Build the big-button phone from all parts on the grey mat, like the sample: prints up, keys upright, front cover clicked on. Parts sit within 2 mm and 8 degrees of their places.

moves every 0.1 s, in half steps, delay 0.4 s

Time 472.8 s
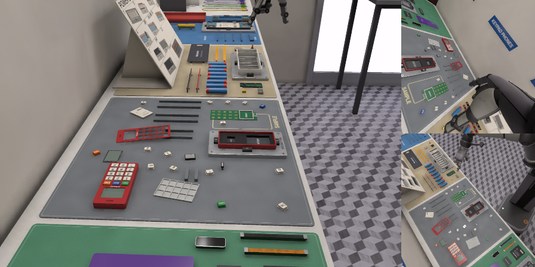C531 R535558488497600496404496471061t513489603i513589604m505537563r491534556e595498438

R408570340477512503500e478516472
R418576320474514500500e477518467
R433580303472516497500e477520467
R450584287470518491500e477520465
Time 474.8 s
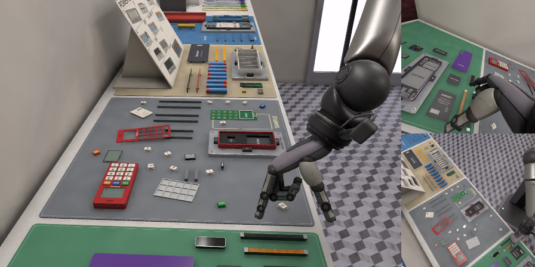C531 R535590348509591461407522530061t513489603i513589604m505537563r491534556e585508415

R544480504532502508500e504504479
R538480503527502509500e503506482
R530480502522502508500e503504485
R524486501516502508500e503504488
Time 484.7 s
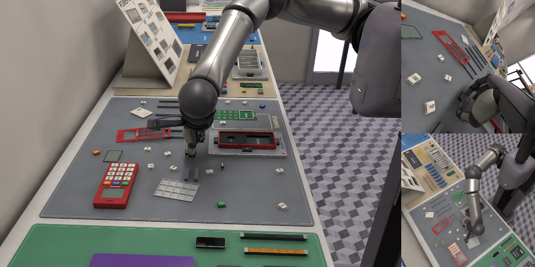C531 R492610425500600500503500600006t515525590i515551593m505537558r492534552e531535457

R552494527491604502500
R552498527492604503500e501478576
R554500526492602503500e508472581
R553500524494598505500
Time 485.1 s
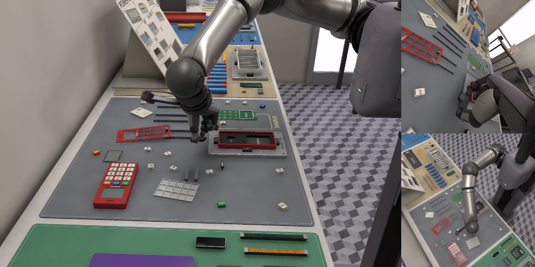C531 R497606428498600495549505587006t515525590i515551593m505537556r492534550e530534461

R552502523494588505500
R546506522497576505500
R538514518498558504500e513494564
R527520512500538503500e505510547
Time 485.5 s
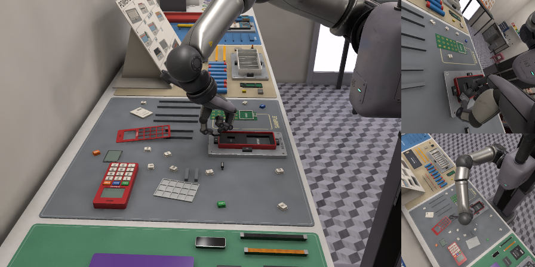C531 R507606433491599493593511536006t515525590i515551593m505537556r492535550e531529478

R515520506e498518530
R506514501500508500500e497514512
Re498508504
R502502499
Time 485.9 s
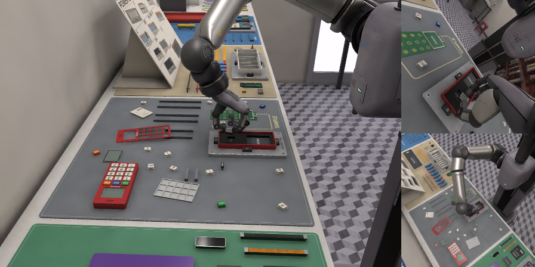C531 R513607437486599495599514501006t515525590i515551593m505537556r492535550e533527487

hold
hold
hold
hold
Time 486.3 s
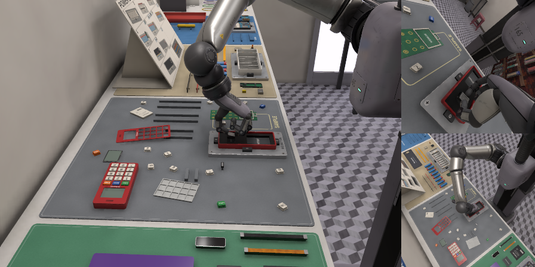C531 R514610437486599496599514495006t515525590i515551593m505537556r492535550e533529491

R499504496502500493500
R499508493506500488500
R499510493506500488500
R502508496
R503504500
R505500503
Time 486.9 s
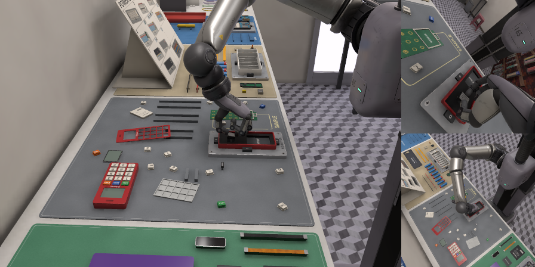C531 R514610437489599497599511495006t515525590i515551593m505537556r492535550e532530490

R505500503
hold
R504500499507502499500
R504500499514502499500
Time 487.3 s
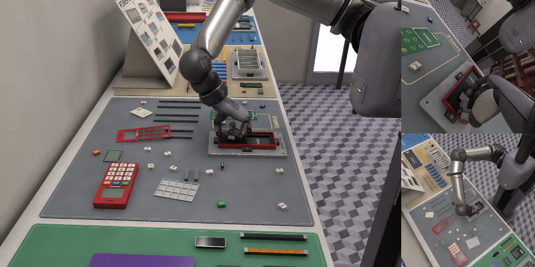C531 R514612437492600498600508496006t515525590i515551593m505537556r492535550e531532488

R503500498
R503500498508500501500
hold
hold
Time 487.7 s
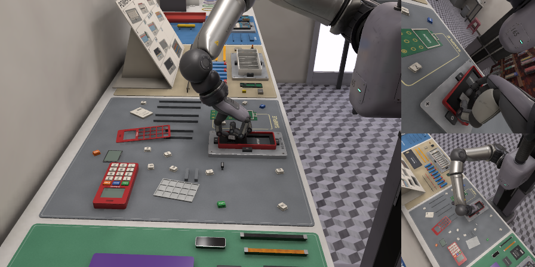C531 R514612437492600500600508495006t515525591i515551593m505537556r492535550e531532488

hold
Rt500502500i500498499
Rt499500500i500499500
Rt500498500i500502500
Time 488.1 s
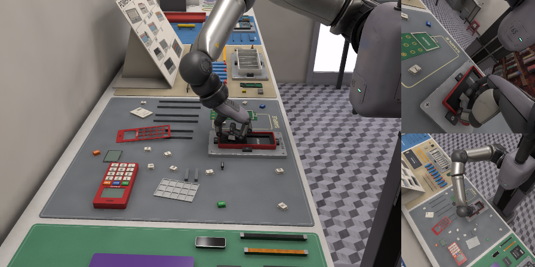C531 R514612437492600505600509495007t515525591i515550593m505537556r492535550e531531486

Rt500497500i500504500
Rt500495501i500505500
Rt499492501i499511500m500500502r500500502
Rt498492499i498511499m500500504r500499503
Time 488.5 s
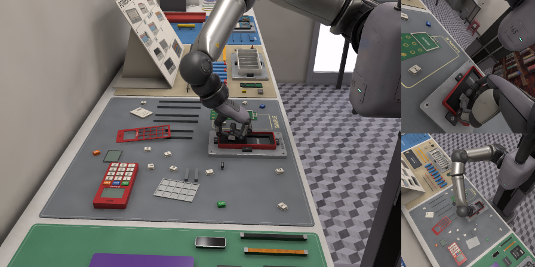C531 R515612437492600505600508495007t515524591i515550593m505537556r492535550e531531486

Rt499495499m500500505r500499504
Rm500500504
Rr500500502
hold
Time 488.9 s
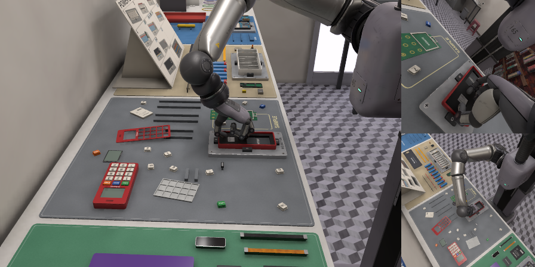C531 R515612437492600505600509495020t514516592i515561592m505537558r492534552e531531486

Rm500500501r500500501
R498490501500502500500
R494472505500508500500
R475462517499522498500e507496528
R449464536499544498500e506512546
R426478551498568497500e503534562
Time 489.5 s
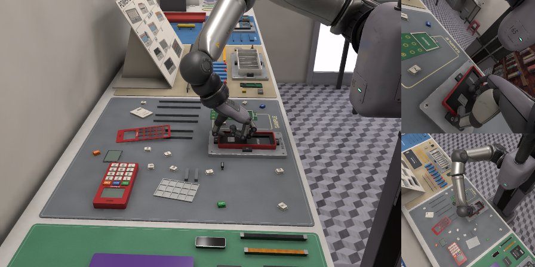C531 R515612437492600505600508495024t514514591i513564592m505537562r492534555e531531486

R411490561498586497500e505544567
R409496562498596497500e508550568
R411498561496600498500e513544564
R414498559497602500500e516544562
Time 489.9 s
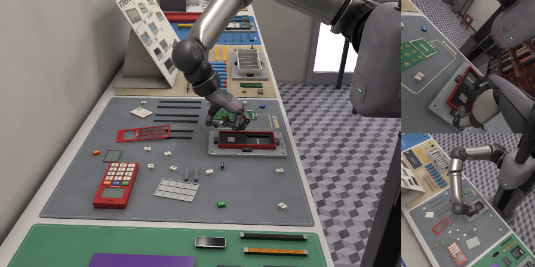C531 R507606442494600506596508474024t514514591i513564592m505537562r492534555e532532492

R415498557496602501500
R417500556497602502500e521530552
R417500556497602502500e525520547
R417498556497602502500
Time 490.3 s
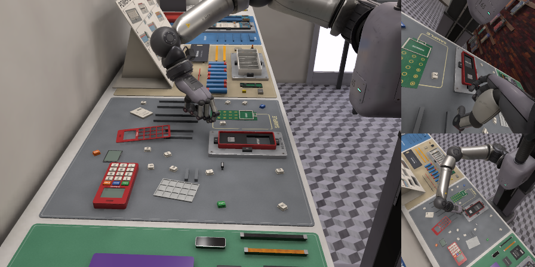C531 R492606453499600506566505425024t514514591i513564592m505537562r492534555e534540503

R417498559495602504500
R415498557495600504500
R415498557498594504500
R420502554498580504500
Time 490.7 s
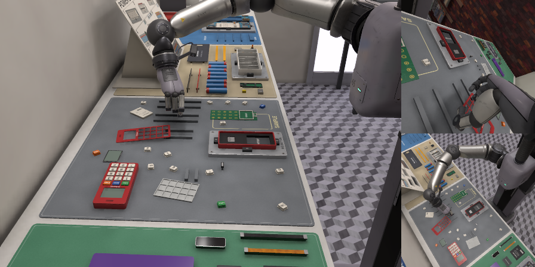C531 R477606463502600503511503401024t514514591i513564592m505537562r492534555e537544511

R431510548498566504500
R449522536500548503500
R469530519500530503500
R486528508501516502500
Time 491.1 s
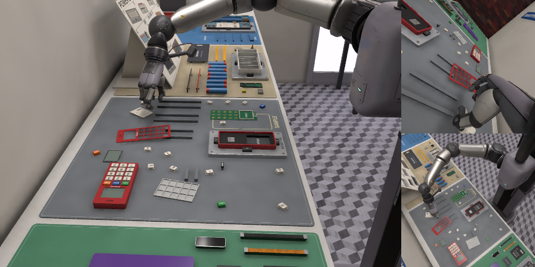C531 R463606473501600501456501410024t514514591i513564592m505537562r492534555e539544514

hold
R502506499
hold
hold
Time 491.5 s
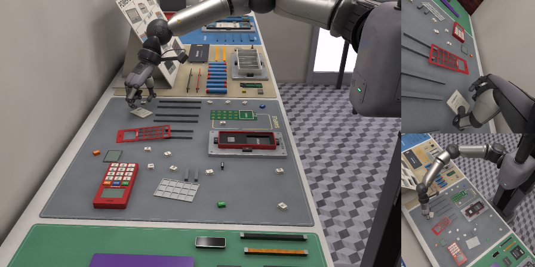C531 R455610478500600500437500422024t514514591i513564592m505537562r492534555e537546512

hold
hold
hold
hold
hold
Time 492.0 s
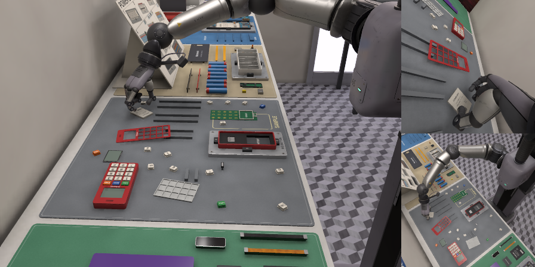C531 R455611478500600500436500423024t514514591i513564592m505537562r492534555e537546512

hold
hold
R505510496
R506520495
R506526495
R503522498
hold
R502506499
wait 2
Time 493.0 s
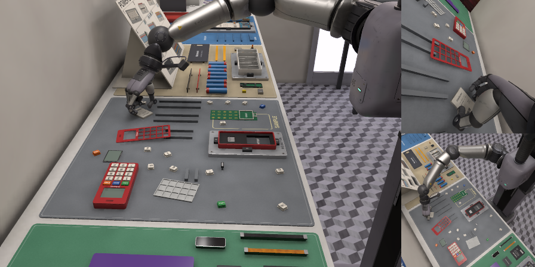C531 R456615477500600500436500423024t514514591i513564592m505537562r492534555e537548512

hold
Rt500504500i500496500
Rt500505500i500495500
hold
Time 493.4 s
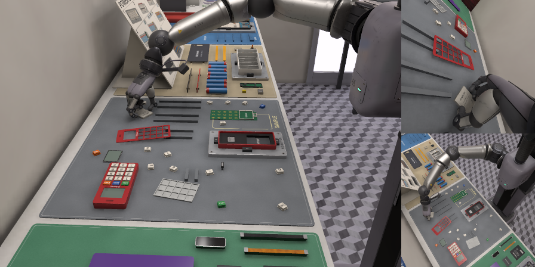C531 R456616477500600500436500423024t514514591i513564592m505537562r492534555e537548512

Rt500500499i500499499
Rt500503498i501496498m500500499r500500499
Rt500503499m500500497r500500498
R503494498t500505499i500495499
R503476498m500500497r500500497
R506456495500498500500t501506499i501493499m500500497
R518444488500480500500t500507498i501492498r500500498
R537444479499460498500t500508498m500500497r500500498
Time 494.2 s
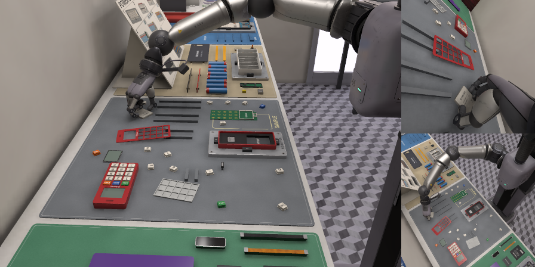C531 R456616477500600500436500423021t514516591i514562591m505537560r492534554e537548512

R552458472497438500500t500509498i501491497r500500498
R559474465496426498500
R561490464496418498500m500500498r500501498e493526495
R559496465498416497500e483526482
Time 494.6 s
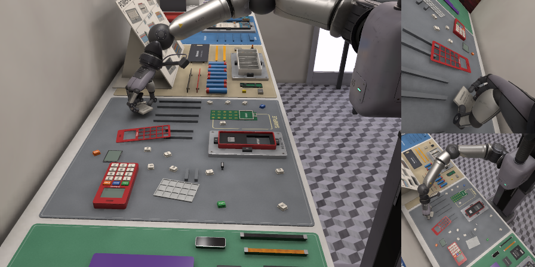C531 R458610476500600500441500419020t514516591i514561592m505537557r492534551e538545514

R556498468498416497500e480526475
R556498468498416494500t501510497m500501498r500501499
R553498468498416494500
R552498469499416496500
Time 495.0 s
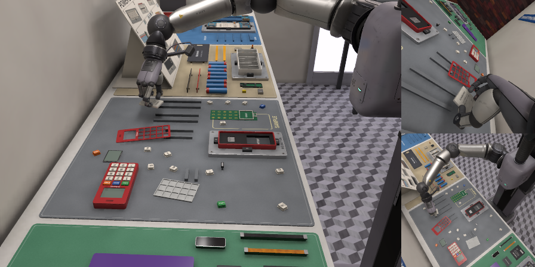C531 R467605471501600498480499402020t514516591i514561592m505537555r492534549e538547513

R549498471499416496500
R549498471499416496500r500501499
R547498473501416494500
R548498470502416496500
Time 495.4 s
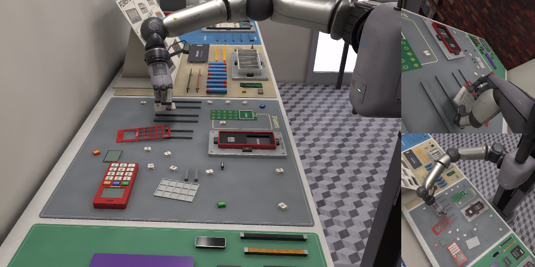C531 R476605466504600498530497405021t514516591i514561592m505538553r492535548e534550507

R548498470502416496500
R548498470502416496500
R547498473502416496500e489480458
R547498473503416498500e491480463
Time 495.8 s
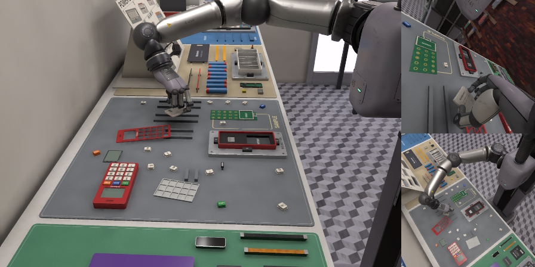C531 R485605461507600501572496431021t514516591i514561592m505538552r492536547e530550499

R547498473503416498500
R549498471505416496500e497474467
R549498471505416496500e499458460
R550498470504416499500e501442453
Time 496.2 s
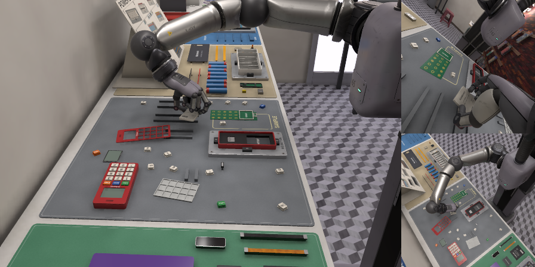C531 R492606457507600505596494474021t514516591i514561592m505538552r492536547e528548492

R550498470504416499500e507438454
R553498470504416499500e511436453
R554498472504416499500e512444457
R556498471504418499500e513452462
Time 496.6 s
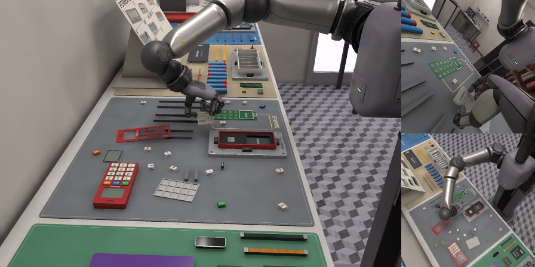C531 R500606452505599511597493523021t514516591i514561592m505538552r492536547e528542485

R558498469504418499500e512462467
R561498467503418500500
R561500467503420500500
R561500467504426502500
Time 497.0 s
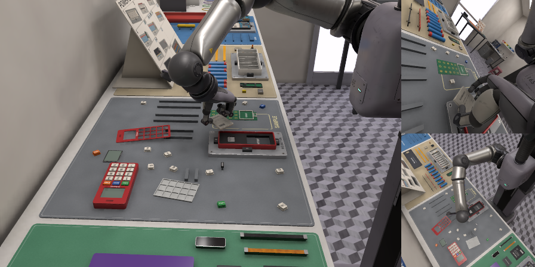C531 R509606448498599514574492567021t514516591i514561592m505538552r492536547e530532478

R555500469503438500500
R550504473501450502500
R539510479500466500500
R529516485
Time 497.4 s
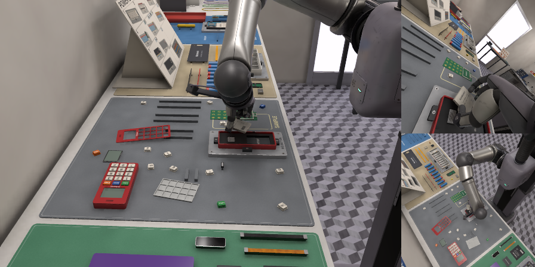C531 R519606442491599514534490594021t514516591i514561592m505538552r492536547e532526473

R518512491500494500500
hold
R503502498
hold
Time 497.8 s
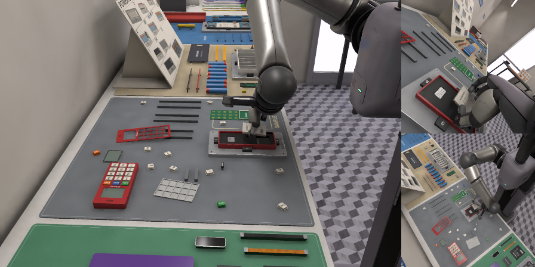C531 R527607438487598512506489599021t514516591i514561592m505538552r492536547e533525468

hold
hold
hold
hold
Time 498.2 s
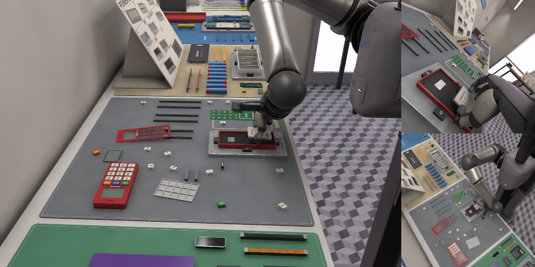C531 R528608437486598512505489599021t514516591i514561592m505538552r492536547e533525467

hold
R500500500
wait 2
R500506500500498503500
R498512501
R500516500500498503500
R500512500
R503508498
R505502496
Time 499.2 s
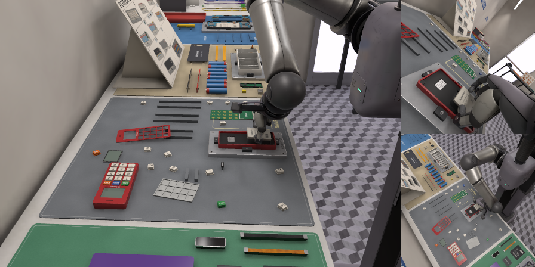C531 R528609437486598511504489599021t514516591i514561592m505538552r492536547e532526467

R505500493
R503500495
R503502498493500501500
R503502500486500498500i502490496
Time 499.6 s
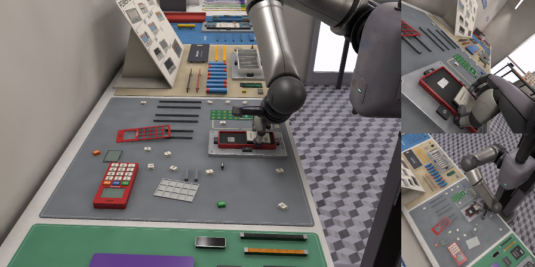C531 R528611437485598511504489599021t514516591i514561592m505538552r492536547e532527466

R503504500482500497500
R501504502485500494500
R501504502490500490500
R500504500494500489500
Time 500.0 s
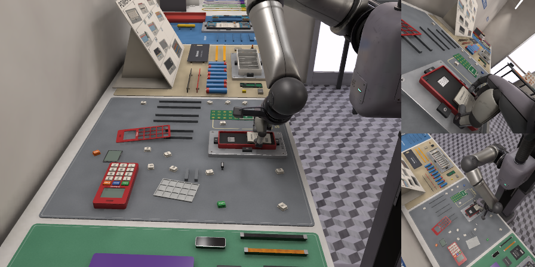C531 R528611437485598509504491600021t514516591i514562592m505538552r492536547e532526468

R500502500
hold
R502502499502500499500
hold
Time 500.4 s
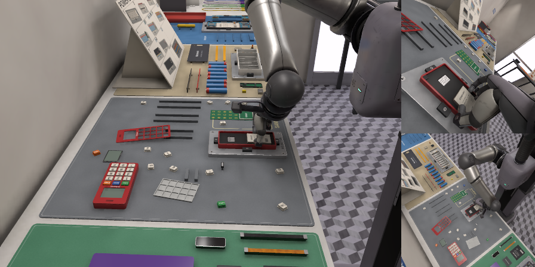C531 R528612437489599501503499600021t514516591i514562592m505538552r492536547e532527472

hold
Rt500507498i501492497
Rt500502499i500497499
Rt500499500i500501500
Rt500497500i500502500
Rt499496500i500504500
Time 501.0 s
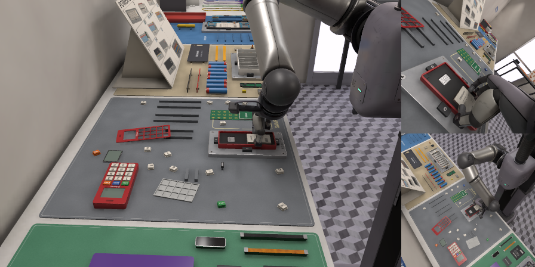C531 R528612437491600500503500600021t514516591i514562592m505538552r492536547e531527473

hold
Rt499496501
Ri499503501
Rt499496501i499504501
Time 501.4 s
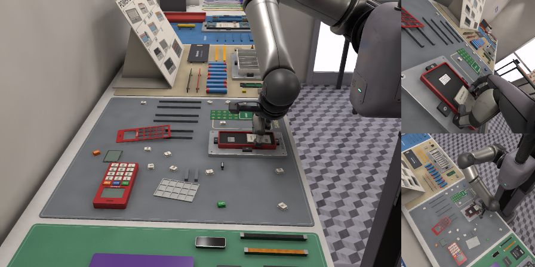C531 R528612437491600500503500600022t515515590i514562592m505538552r492536547e531527473

R500502500t499495501
hold
R500500500t499494500i499505500
R502498499
R500492500502508499500t499493500i499506500
R499484498500518500500t500493500i499506501
R496482498499540498500t499498500i499502500m500499510r500497509
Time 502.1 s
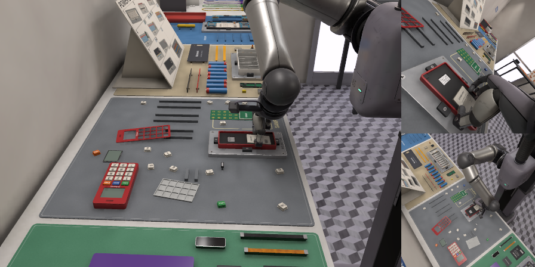C531 R528612437491600500503500600023t514515591i514563592m505538552r492536547e531527473

R495484497499558498500t500503500i500496499r500498508
R492490499498576497500i500498499
R489492499496588498500r500500502
R489494499495594497500t500506499i500495499m500500499r500500499
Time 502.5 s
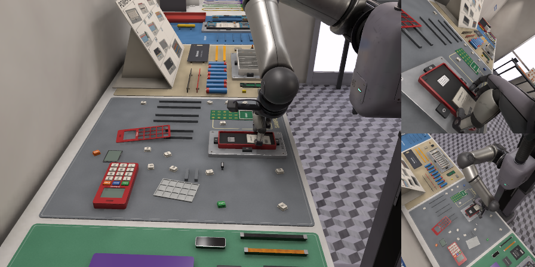C531 R528610437492600500510500600032t513508591i513569592m505538553r492536547e532527474

R489498499493596498500t500502499i500498500m499500500r500500501
R489500499493596498500t500504499i500495499m500500499r500500499
R490502500494594499500t500498500i500502501m500500501r500500501
R492502499496590501500
